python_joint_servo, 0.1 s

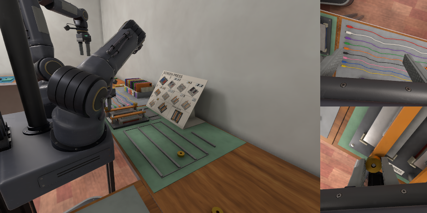R joints -36 72 31 86 -53 58 -115, 313 205 68, 0 0 -100, 46 -89 0, 27. L joints 15 -1 -17 85 -17 85 -32, 321 482 365, 0 0 -100, 0 100 0, 110. Torso joints 563. Base. Camera -60 -624 408, 66 66 -35, 72 -69 4
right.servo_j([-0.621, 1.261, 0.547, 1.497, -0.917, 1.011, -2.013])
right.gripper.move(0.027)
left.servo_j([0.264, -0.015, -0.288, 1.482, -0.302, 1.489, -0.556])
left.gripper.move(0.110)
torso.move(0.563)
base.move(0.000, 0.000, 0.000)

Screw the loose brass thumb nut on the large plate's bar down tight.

right.servo_j([-0.677, 1.234, 0.458, 1.494, -0.821, 0.962, -1.578])
right.gripper.move(0.020)
left.servo_j([0.264, -0.015, -0.288, 1.481, -0.302, 1.489, -0.556])
